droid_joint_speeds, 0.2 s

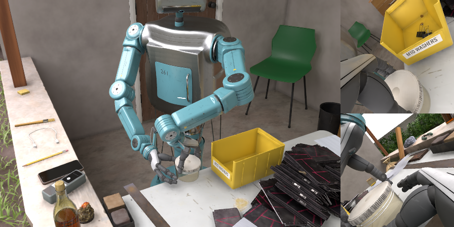R joints 55 -5 -88 49 -153 -16 -76, 475 243 40, -27 95 -17, 96 28 0, 96, tips 15 -12 123, 21 106 124, 4 106 125. L joints 94 37 -104 75 109 -102 -148, 462 279 73, 0 -1 -100, 100 -10 0, 88, tips 15 4 125, 21 -98 125, 4 -99 125. Torso joints 241. Camera 1339 801 816, -73 -50 -46, -56 83 -1

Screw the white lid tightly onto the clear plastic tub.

[0.00, 0.00, 0.00, -0.01, 0.00, 0.00, 0.00, 0.00, 0.000, 0.000, 0.000, 0.000, 0.000, 0.000, 0.000, 0.000, 0.000, -0.04, -0.11, 0.08, -0.14, 0.11, 0.03, 0.23, 0.24, 0.000, 0.000, 0.000, 0.000, 0.000, 0.000, 0.000, 0.000, 0.000, 0.000]
